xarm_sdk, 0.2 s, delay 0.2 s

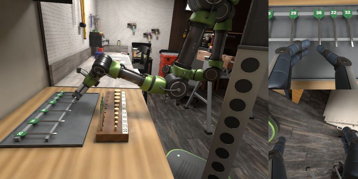R 416 -230 691, 37 -5 -93, 84 -41 36, 126, tips 0 -75 146, 12 74 147, -12 74 147. L 553 499 867, 47 42 -78, 59 -80 -7, 15, tips 0 17 146, 12 -15 147, -12 -15 147. Base. Camera -89 927 1177, 53 -78 -34, -81 -58 6
right.set_servo_cartesian([416.3, -229.6, 691.2, 158.8, -6.4, 66.6])
right.set_gripper_position(850)
right.move_thumb(0.0, -74.9, 145.6)
right.move_index(11.5, 73.7, 146.7)
right.move_middle(-11.5, 73.7, 146.7)
left.set_servo_cartesian([552.7, 498.8, 866.8, -174.6, -38.6, 33.0])
left.set_gripper_position(99)
left.move_thumb(0.0, 16.6, 146.0)
left.move_index(11.5, -15.0, 146.8)
left.move_middle(-11.5, -15.2, 146.9)
base.move(0.0, 0.0, 0.0)

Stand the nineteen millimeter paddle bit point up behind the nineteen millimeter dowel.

right.set_servo_cartesian([416.2, -229.8, 691.1, 158.8, -6.5, 66.6])
right.move_index(11.5, 73.6, 146.7)
right.move_middle(-11.5, 73.6, 146.7)
left.set_servo_cartesian([664.9, 481.0, 855.3, -175.5, -18.2, 35.7])
left.set_gripper_position(98)
left.move_index(11.5, -15.2, 146.9)
left.move_middle(-11.5, -14.5, 146.9)
